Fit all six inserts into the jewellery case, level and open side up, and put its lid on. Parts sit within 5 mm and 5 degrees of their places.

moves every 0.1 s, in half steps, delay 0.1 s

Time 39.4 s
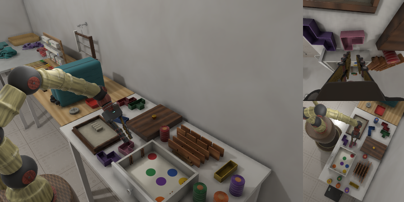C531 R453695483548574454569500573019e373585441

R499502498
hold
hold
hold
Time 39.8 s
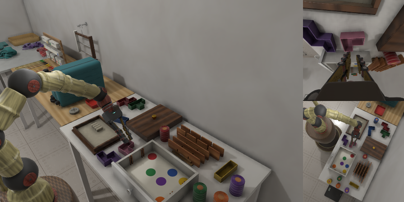C531 R453696483548574454569500573020e372588440

hold
R502508495
R502516490
R503528488
R504534489
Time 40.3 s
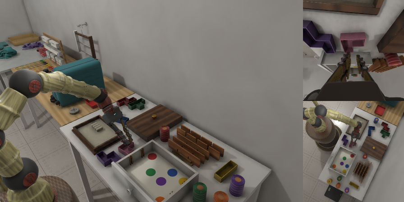C531 R453699482548574454569500573019e373588441

R503538492
R504534494
R504524494501500497500
R502516495
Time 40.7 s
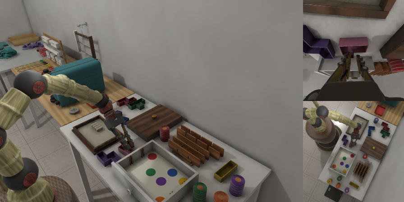C531 R454706481548574454569500572019e375591443

hold
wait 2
R501498497500500500480
hold
hold
